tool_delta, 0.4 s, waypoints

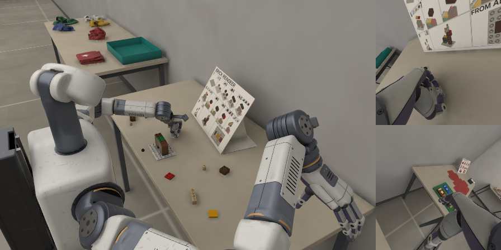R 291 525 455, 0 100 0, 80 0 -60, 96, tips 15 -12 123, 21 106 124, 4 106 125, -13 107 122, -28 104 102. L -75 850 1273, 0 100 0, -36 0 -93, 13, tips 18 -27 106, 17 -65 109, 6 -44 68, -9 -40 61, -21 -39 55. Base. Camera 853, -1 53 85, 100 2 0

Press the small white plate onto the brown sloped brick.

R500500500500500498500 L498522440500501514487t499492497i502510495m500500497r500499497l500499498 B500500500
